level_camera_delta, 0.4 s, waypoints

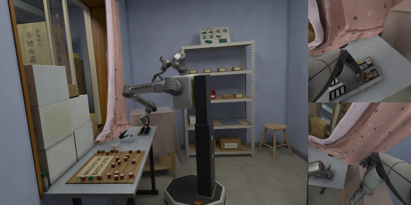R 34 115 2155, 0 100 0, -91 0 42, 104, tips 9 -10 133, 25 112 135, 7 113 135, -11 113 131. L -111 523 2069, 24 95 20, 97 -22 -11, 8, tips 16 -34 134, 17 -67 135, 7 -48 68, -11 -47 60. Base. Camera 598, -1 14 99, 100 7 0

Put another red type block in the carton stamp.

R500500500t500500500 L500513500502500501492t499481494i503518493r500500500 B500500500
